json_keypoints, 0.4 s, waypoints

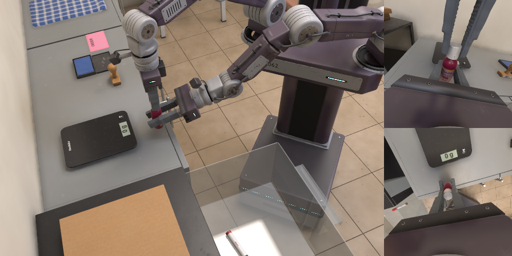R 502 -373 927, 0 -1 -100, -75 -67 1, 23. L 513 -387 862, 59 -75 -29, -78 -62 0, 31. Camera 1149 110 1706, -58 -32 -75, -42 90 -6
{"right": {"points": [502.0, -371.9, 1046.9, 517.8, -358.1, 926.8, 485.4, -387.0, 927.1]}, "left": {"points": [441.3, -296.9, 896.7, 492.4, -402.8, 861.5, 532.6, -371.0, 861.6]}}

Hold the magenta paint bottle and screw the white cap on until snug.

{"right": {"points": [498.0, -374.5, 1044.9, 510.6, -363.0, 924.9, 485.2, -385.7, 924.9]}, "left": {"points": [440.7, -299.8, 898.2, 496.7, -401.8, 862.2, 528.9, -375.8, 862.4]}}
